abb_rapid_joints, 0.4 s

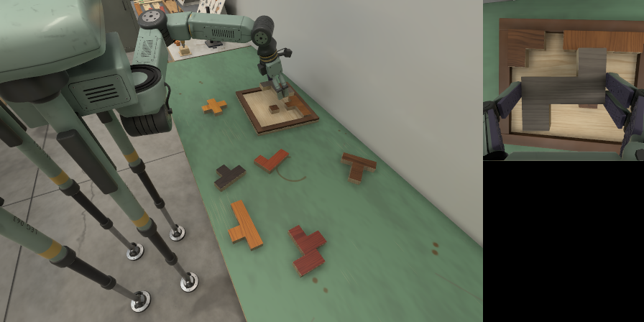R joints -78 104 85 113 89 74 -34, 728 165 91, 34 5 -94, -5 -100 -7, 107. Torso joints 561. Base. Camera 270 -562 598, 24 62 -75, 92 -39 -2
MoveAbsJ [-78.2,104.4,85.3,113.1,89.0,74.4,-34.0], vmax, fine, tool0;
g_MoveTo 106.9;
Set_torso [561.0];
Set_base [0.0,0.0,0.0];

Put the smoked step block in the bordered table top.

MoveAbsJ [-75.2,100.7,88.2,115.4,92.0,70.2,-37.3], vmax, fine, tool0;
g_MoveTo 97.2;
